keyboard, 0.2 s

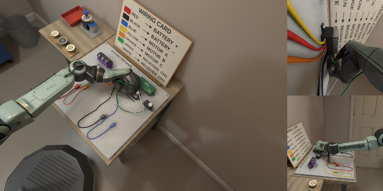R 26 689 350, 68 52 -52, 71 -27 65, 0, tips 15 46 125, 24 68 132, 8 54 75, -14 52 67. Base. Camera 717, 8 90 43, 100 -9 0

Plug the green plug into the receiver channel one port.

> q1
